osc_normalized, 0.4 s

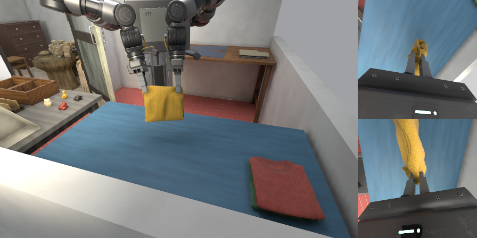R 533 -152 213, 35 13 -93, 91 -27 31, 11. L 570 -18 213, 31 -6 -95, 91 -27 31, 11. Base. Camera 1263 -201 527, -81 21 -54, 26 96 -1

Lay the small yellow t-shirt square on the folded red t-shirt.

[0.000, 0.004, -0.004, 0.002, 0.004, 0.014, 0.89, 0.000, 0.003, 0.002, 0.001, 0.005, 0.014, 0.89, 0.000, 0.000, 0.373]
